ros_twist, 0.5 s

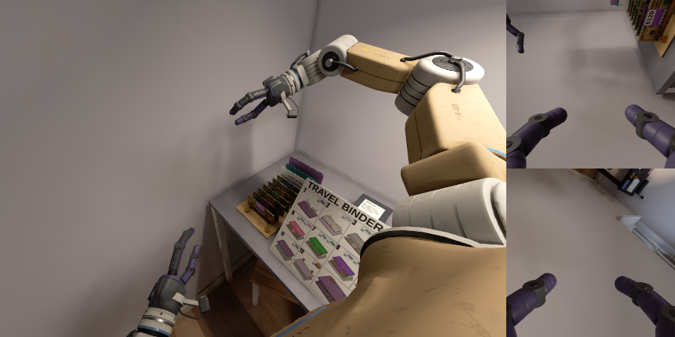R 473 -336 459, 30 86 -41, -50 51 70, 59, tips 0 -43 146, 0 32 147. L 369 -106 230, 66 -75 0, 0 0 -100, 58, tips 0 43 146, 0 -32 147. Base. Head -40 39. Camera 81 -59 668, 59 -50 -63, -65 -76 0

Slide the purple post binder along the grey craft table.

right_twist: {linear: {x: -0.059, y: -0.219, z: -0.166}, angular: {x: 0.14, y: -0.56, z: -0.24}}
right_gripper: {position: 0.027}
right_thumb: {thumb_x: 0.000, thumb_y: 0.038, thumb_z: 0.000}
right_index: {index_x: 0.000, index_y: -0.014, index_z: 0.000}
left_twist: {linear: {x: 0.000, y: 0.000, z: 0.000}, angular: {x: 0.00, y: 0.00, z: 0.00}}
left_gripper: {position: 0.026}
left_thumb: {thumb_x: 0.000, thumb_y: -0.038, thumb_z: 0.000}
left_index: {index_x: 0.000, index_y: 0.014, index_z: 0.000}
cmd_vel: {linear: {x: 0.000, y: 0.000}, angular: {z: 0.000}}
head: {pan: 0.00, tilt: 0.00}
